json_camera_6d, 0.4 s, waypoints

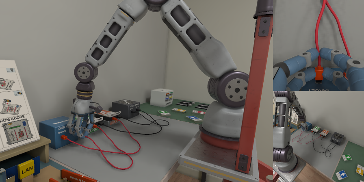R -225 171 750, -14 97 19, -48 10 -87, 0, tips 18 -6 146, 18 9 147, -18 13 146, -18 -12 146. Base. Camera 346, 6 -99 -15
{"arm": {"position": [-0.225, 0.171, 0.750], "rotation": [0.867, 0.214, -0.449, -0.477, 0.100, -0.873], "gripper": 0.000, "thumb": [0.018, -0.006, 0.146], "index": [0.018, 0.009, 0.147], "middle": [-0.018, 0.013, 0.146], "ring": [-0.018, -0.012, 0.146]}, "base": [0.000, 0.000, 0.000]}

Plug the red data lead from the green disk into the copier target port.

{"arm": {"position": [-0.235, 0.171, 0.755], "rotation": [0.868, 0.213, -0.449, -0.477, 0.101, -0.873], "gripper": 0.000, "thumb": [0.018, 0.021, 0.129], "index": [0.018, -0.030, 0.120], "middle": [-0.018, -0.025, 0.123], "ring": [-0.018, 0.024, 0.124]}, "base": [0.000, 0.000, 0.000]}
